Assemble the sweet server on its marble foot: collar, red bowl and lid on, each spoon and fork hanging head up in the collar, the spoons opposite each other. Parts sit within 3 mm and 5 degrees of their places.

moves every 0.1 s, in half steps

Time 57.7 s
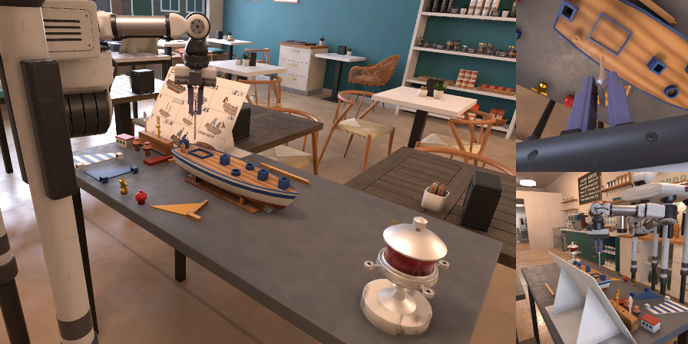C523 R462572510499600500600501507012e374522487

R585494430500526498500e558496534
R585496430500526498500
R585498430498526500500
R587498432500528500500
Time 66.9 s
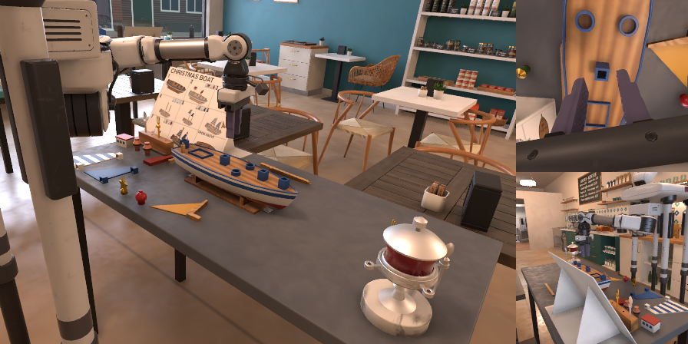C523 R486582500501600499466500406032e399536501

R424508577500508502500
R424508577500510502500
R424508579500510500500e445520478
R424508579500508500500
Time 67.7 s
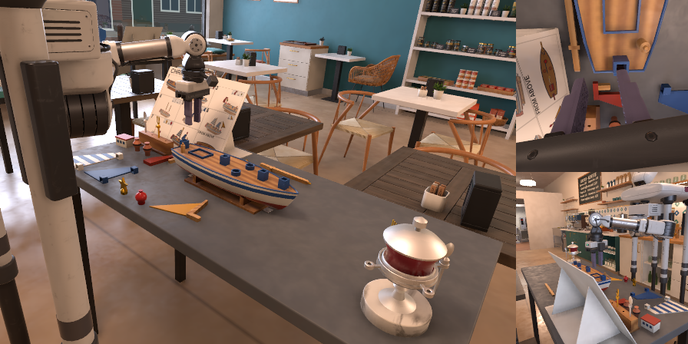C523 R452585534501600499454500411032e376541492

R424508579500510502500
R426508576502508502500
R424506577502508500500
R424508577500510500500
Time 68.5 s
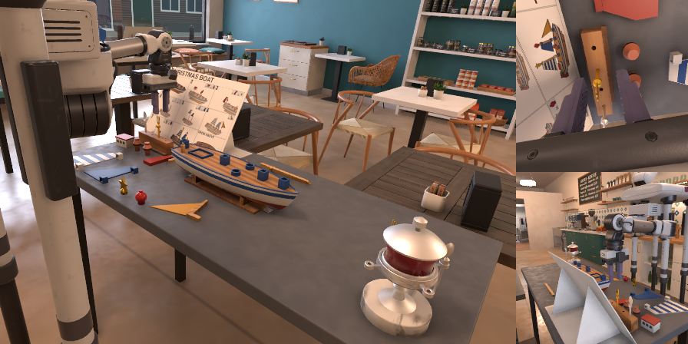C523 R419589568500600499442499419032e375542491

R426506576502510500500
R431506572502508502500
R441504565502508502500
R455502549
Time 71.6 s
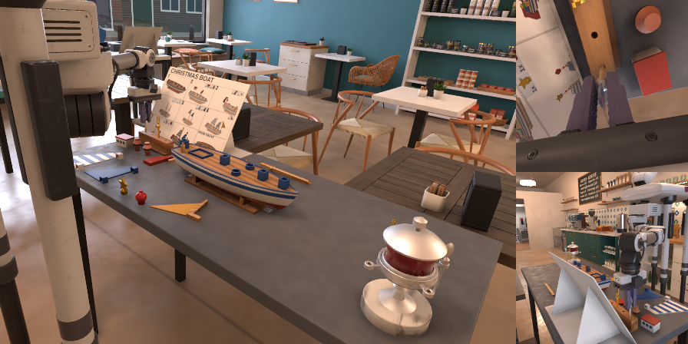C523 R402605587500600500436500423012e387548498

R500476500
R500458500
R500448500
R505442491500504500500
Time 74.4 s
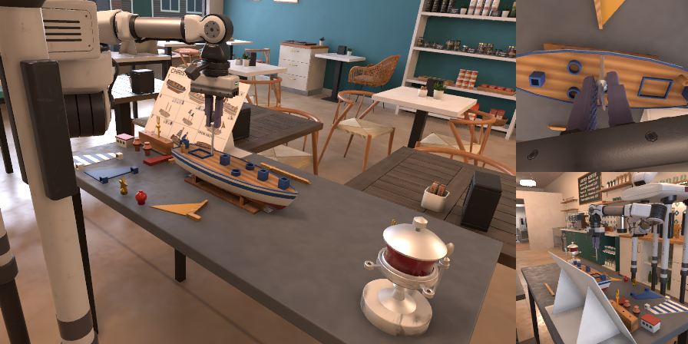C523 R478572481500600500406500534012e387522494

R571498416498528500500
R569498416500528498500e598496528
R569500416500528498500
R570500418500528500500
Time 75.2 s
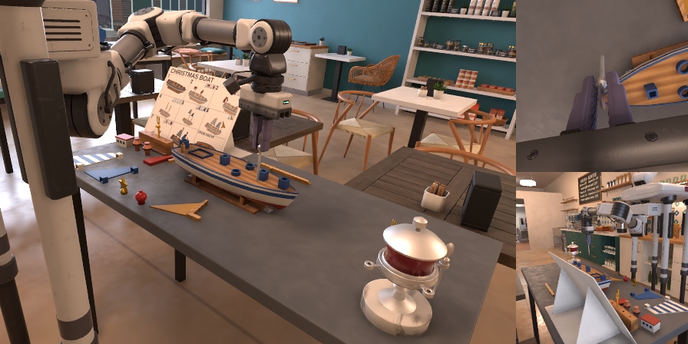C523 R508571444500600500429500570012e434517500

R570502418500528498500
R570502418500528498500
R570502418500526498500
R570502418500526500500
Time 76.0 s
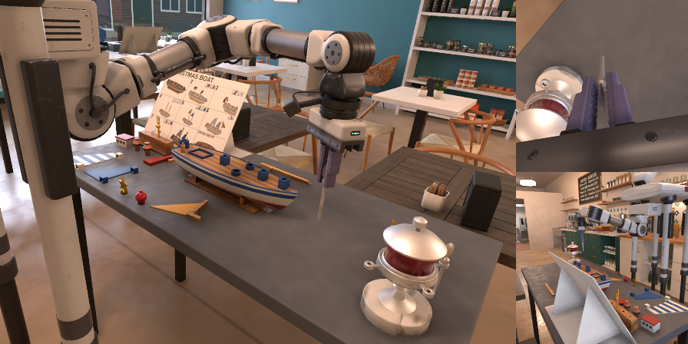C523 R539573408499600500464500593012e480518479

R570504418500528498500
R566504422500526498500
R561502431500524498500
R550502442500520498500
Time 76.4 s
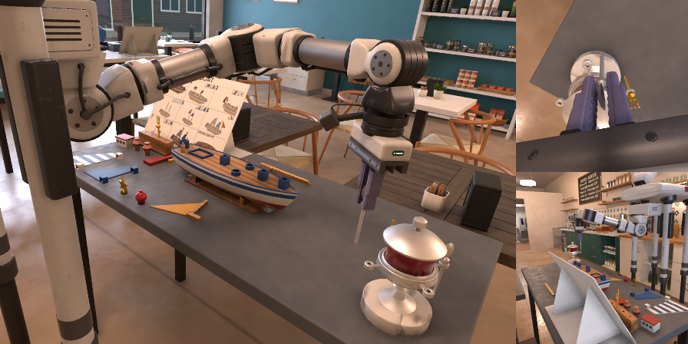C523 R553574392500600500482500598012e495520463

R536502460500514498500
R522502478498508500500
R509500491498504500500
hold
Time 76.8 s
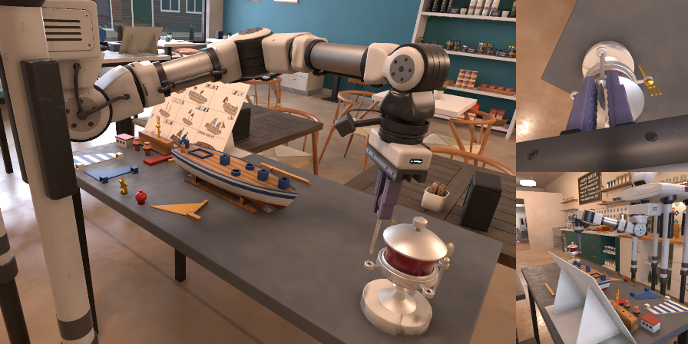C523 R556574387500600499488500599012e499522456

hold
R500508500500500498500
R500518498
R500520500500500498500
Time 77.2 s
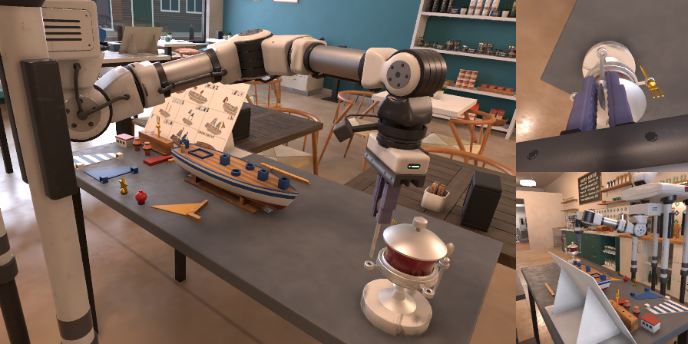C523 R556576387501600499488501599012e499523457

R502520500
R500520500
R500520500
R500526502
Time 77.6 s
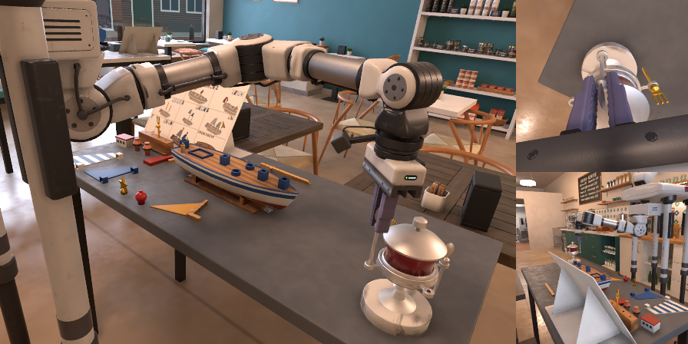C523 R557581387501600499488501599012e500525457

R500536500
R500544500
R500550500
R500552500
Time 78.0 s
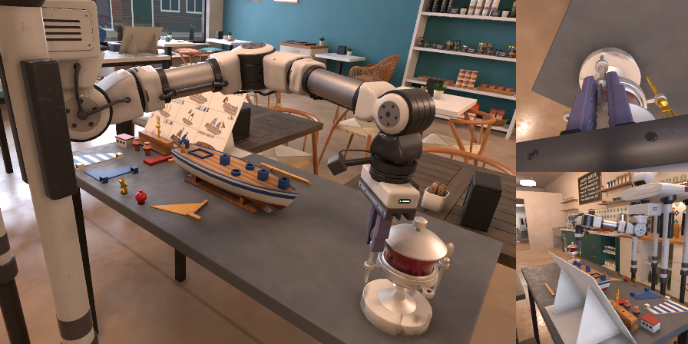C523 R557591387501600499488501599012e500529458

R500548500
R500536500
R500524500
hold
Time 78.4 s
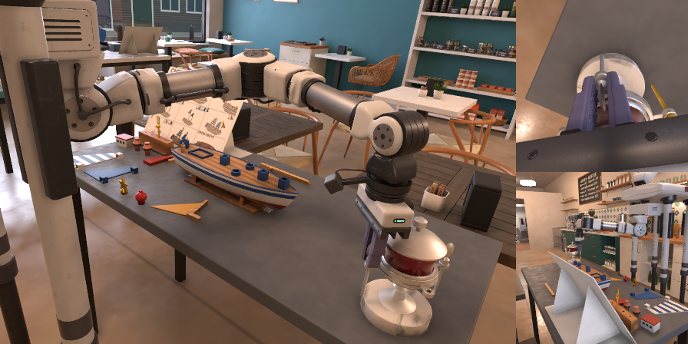C523 R557598387501600499488501599012e501533458

R500504500
hold
hold
R500500500502500500520
hold
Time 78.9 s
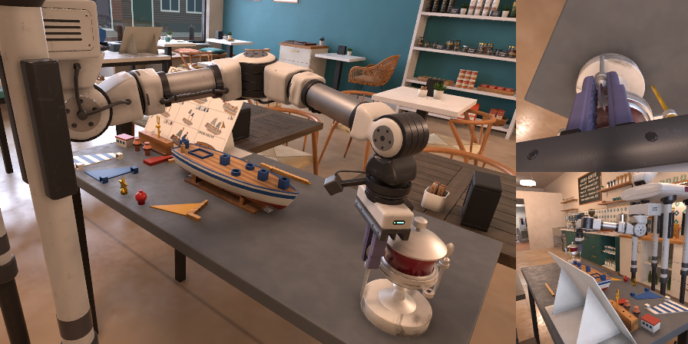C523 R557598387501600500488500599012e501533458

hold
hold
hold
hold
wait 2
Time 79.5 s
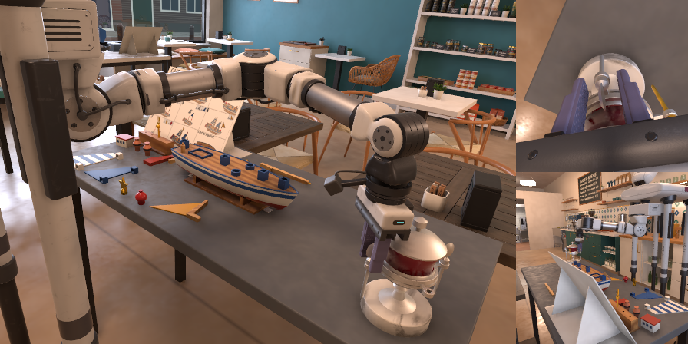C523 R557598387501600500488500599032e501533458

R500482500
R500462500
R500442500500498500500
R496432504500494500500
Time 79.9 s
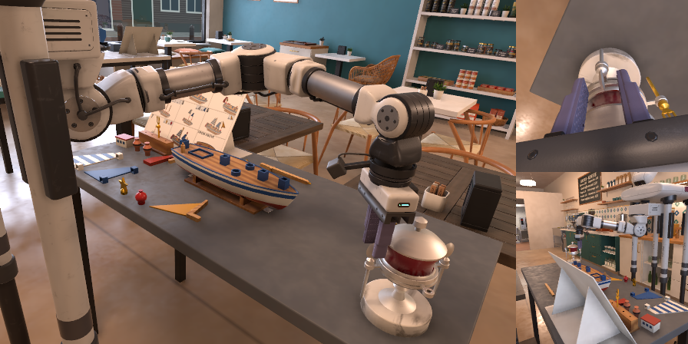C523 R557589387502600500487500599032e501529458

R480438524498486500500e476458523
R465448548500480500500e461460544
R449462568500474500500
R440476579500470500500
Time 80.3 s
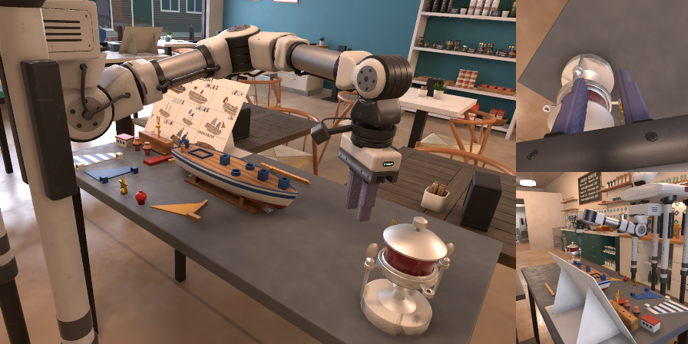C523 R548579398502600500471501596032e493521466

R437486585500470502500
R435492586498470502500
R435498587500470502500
R435500587500470502500
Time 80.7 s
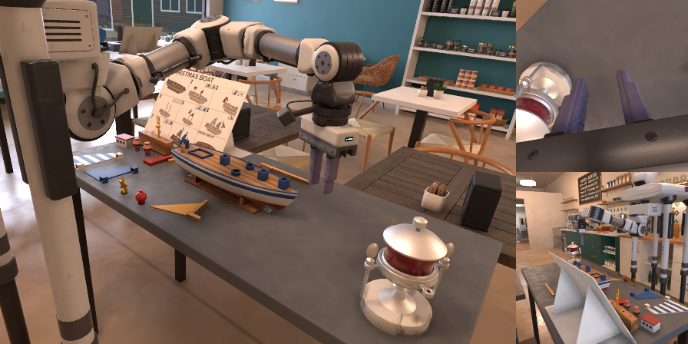C523 R534577417502600500450501586032e476518482

R435502587500470502500
R435502587500470502500
R435504586500468502500
R437506585500468500500
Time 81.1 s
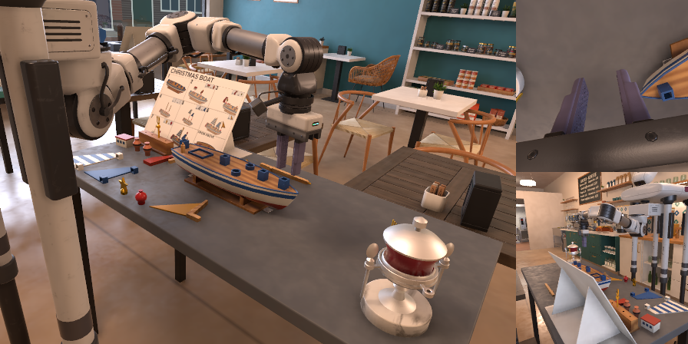C523 R520578436501600500431501572032e455518494

R437506585500470500500
R435508587500470502500
R435508587500470502500
R437508585500470502500
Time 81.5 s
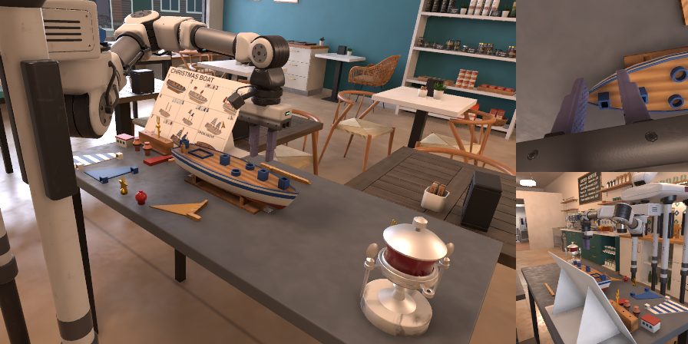C523 R506579455501600500416501554032e431519501

R437508585500470502500
R435510587500470500500
R435510586500470500500
R435508586500470502500
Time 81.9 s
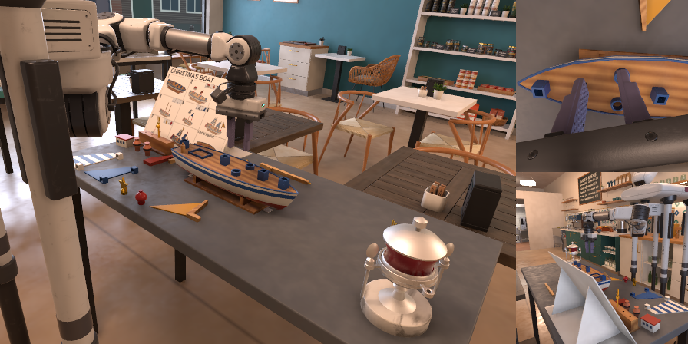C523 R492581474501600500406501534032e408522500

R435508586500470502500
R435510586500470502500
R435510586500470500500
R437510587500470500500
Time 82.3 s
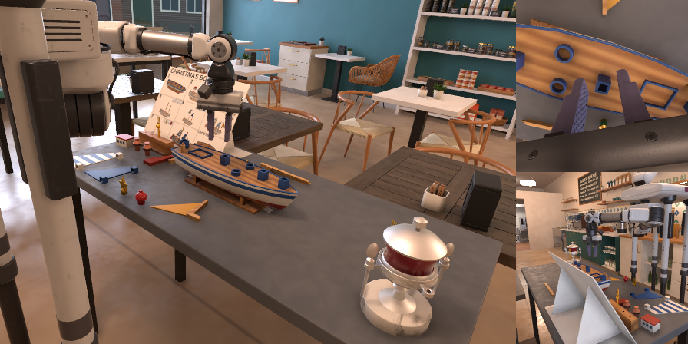C523 R477583493501600500401501511032e389525496

R437510585502470502500
R435510586502470502500
R435510586500470500500
R435510586500470500500
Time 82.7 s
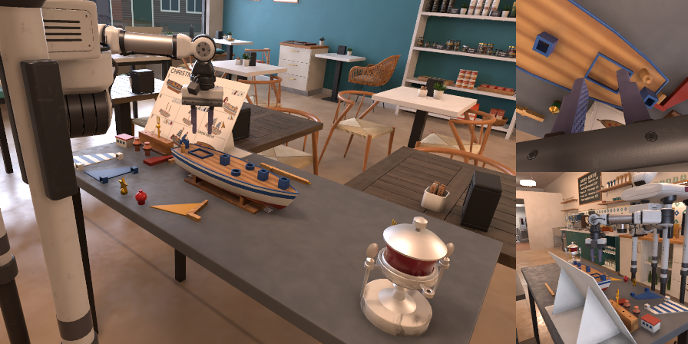C523 R463586512501600500401500488032e377527490

R435510586502470502500
R437510585502470502500
R437508585500470500500
R435508586500470500500
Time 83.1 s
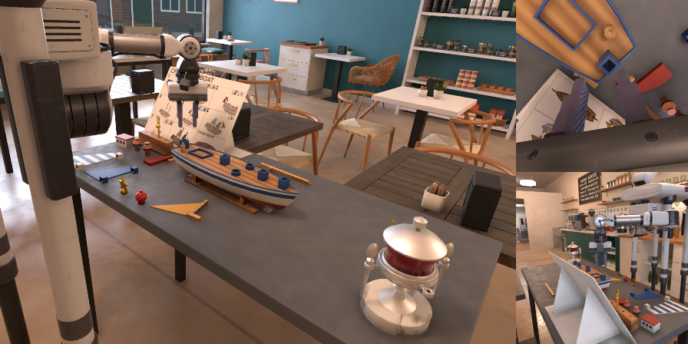C523 R449587531500600500406500466032e371529487

R435508586500470500500
R437508585502470500500
R437506585502470502500
R435506586500470502500
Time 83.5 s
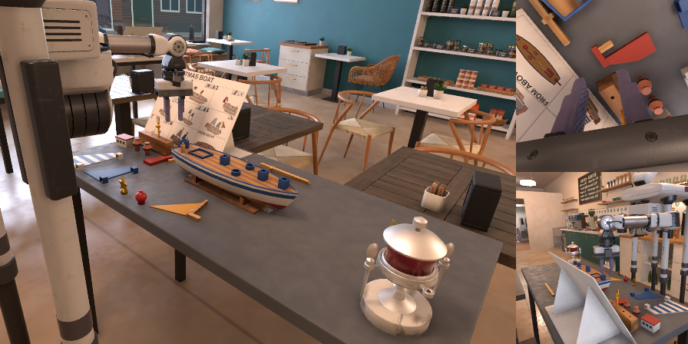C523 R435589549500600499416500445032e371531487

R437506585500470500500
R439506583502470500500
R442504579502472502500
R449502570502476502500
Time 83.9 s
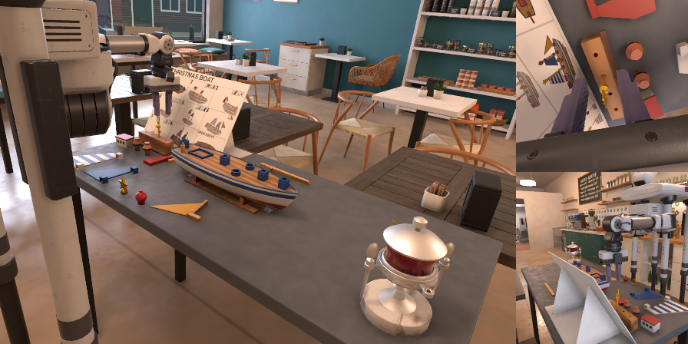C523 R422590567500600499430499428032e375533490

R461502552502482500500
R476502535502488500500
R490500519
R499498506
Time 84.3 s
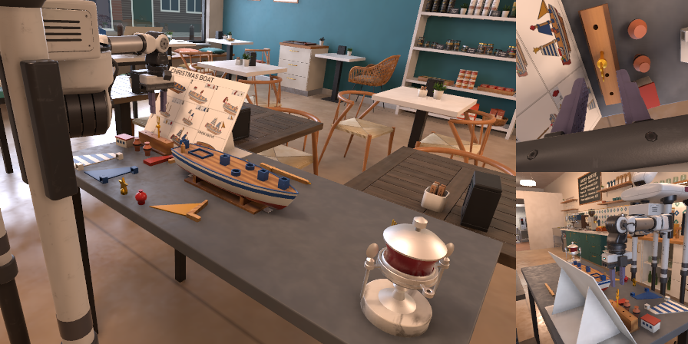C523 R417591574500600499436500423032e379534493

hold
hold
R500514500
R500530500
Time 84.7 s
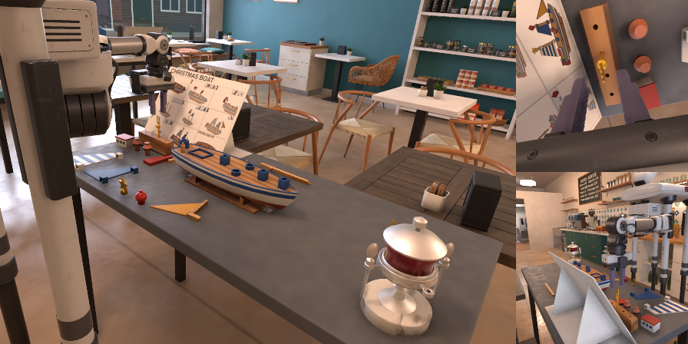C523 R417593574500600500436500423032e379535493

R500538500
R500540500
R500536500
R502532500
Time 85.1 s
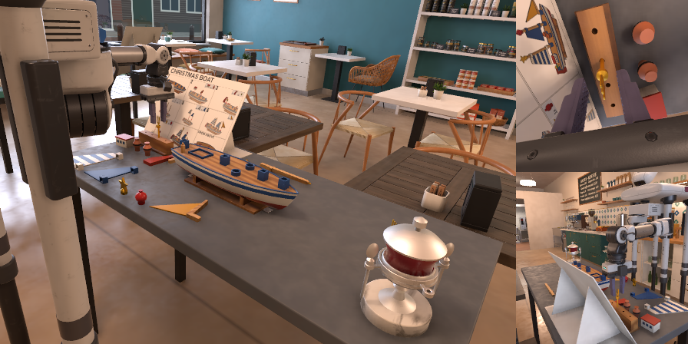C523 R417601574500600500436500423032e378539493

R502528500
R500522500
R500512500
hold
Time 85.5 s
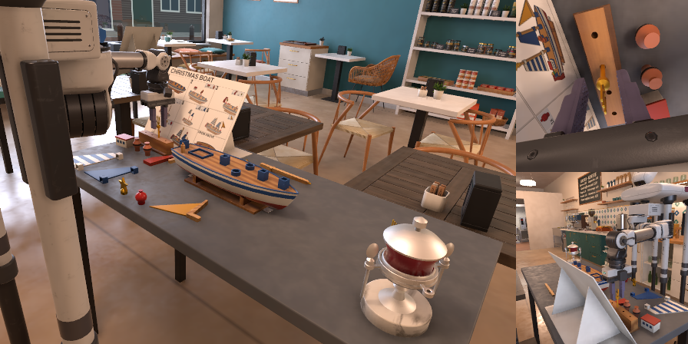C523 R417605574500600500436500423032e378541493

hold
hold
R498500500500500500468
hold
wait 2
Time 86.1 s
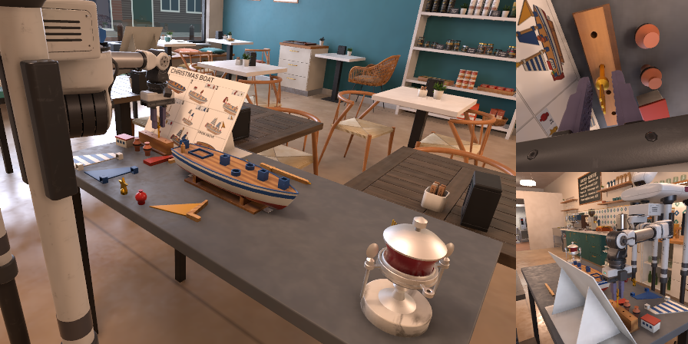C523 R417605574500600500436500423015e378541493

hold
hold
R500490500
R500476500
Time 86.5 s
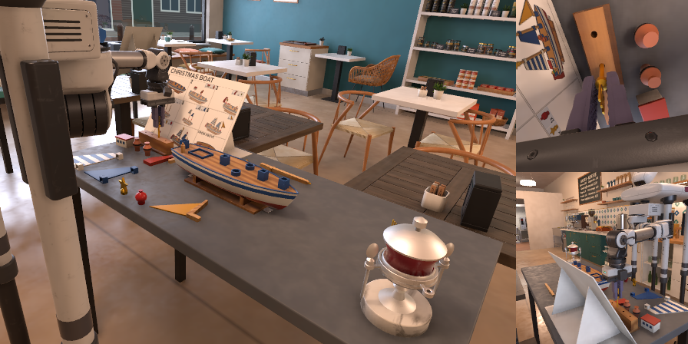C523 R417603574500600500436500423012e378541493

R502460500
R502448500
R505442493
R514436480500502500500
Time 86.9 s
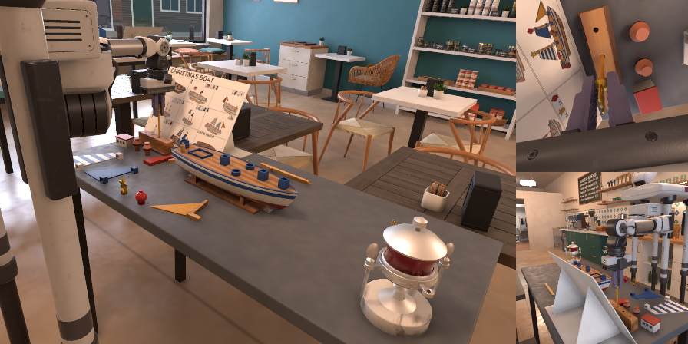C523 R418592573500600500436500424012e378535492

R528438461500506500500
R544446441500508500500
R552458426498508500500
R557464417498508500500
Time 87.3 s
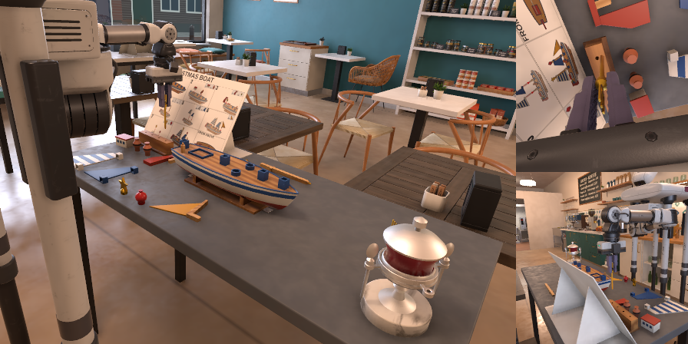C523 R428581559500600500431500427012e374528488

R559470415498508500500
R559476413498510498500
R559482413498510498500
R561484411498508498500
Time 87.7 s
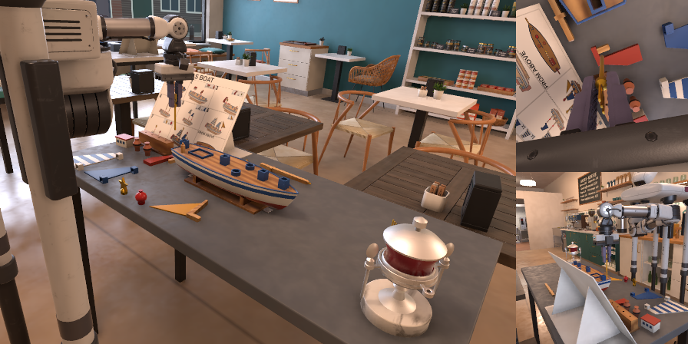C523 R440576540500600500426500432012e370523484

R561484411498508500500
R561486411498508500500
R563488411500508498500
R563490411500508498500
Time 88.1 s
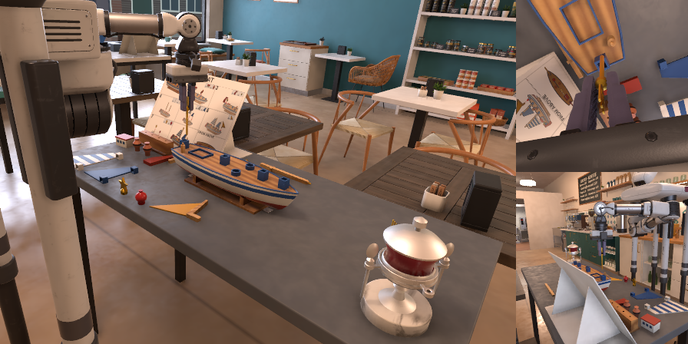C523 R453573520500600501422500437012e371519484

R561490411498510500500
R559492411498510500500e525478509
R561494411498508498500e531476511
R561494409498508498500e537500524
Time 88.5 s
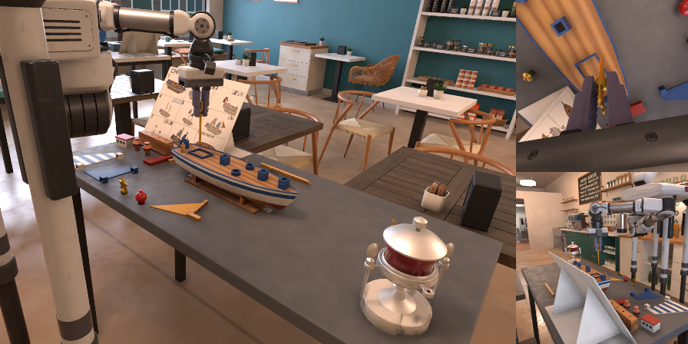C523 R466571501500600500418500442012e377514486

R561494409500510500500e544518535
R559496411500510500500
R559496411498508498500
R561496409498508498500
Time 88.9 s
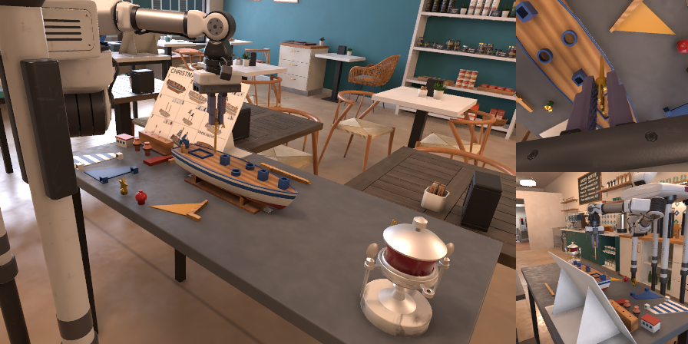C523 R479570481500600500415500448012e388515492

R561496409500508500500e582508533
R559498409500508500500e590512533
R559500411498510500500
R559498411498510498500e598500518
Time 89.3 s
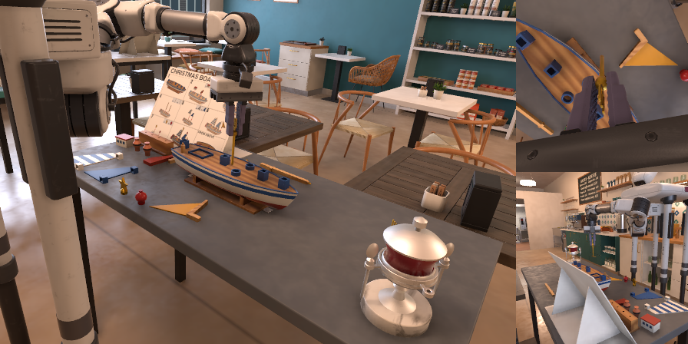C523 R492570461499600500411499454012e408514498

R561498409500508498500e608512516
R561500411500508500500e613500504
R561500411500508500500e612490492
R559500411500508498500e618512489
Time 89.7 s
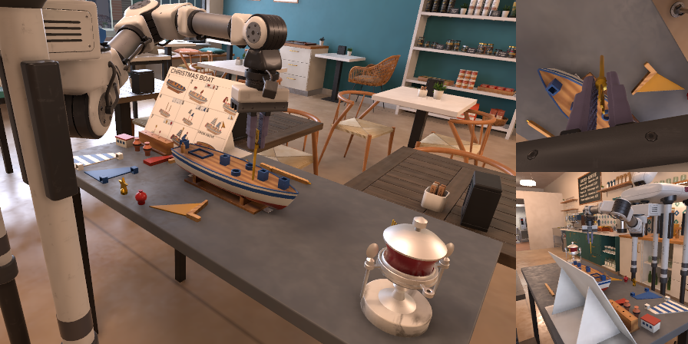C523 R505569441500600500409500460012e432514498

R559502411500510498500e617514483
R561504411498510500500e611498468
R563502411500508500500e606488456
R561500413500508498500e602498453
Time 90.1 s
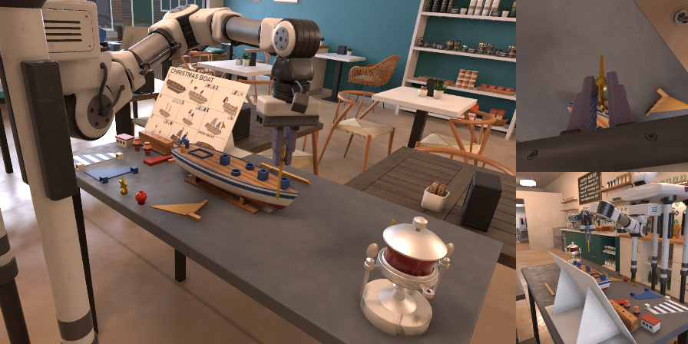C523 R518570422499600500406499466012e458514492

R561500413500508498500e605524452
R563504415500508498500e603528445
R565506414500510498500
R565502416500510498500
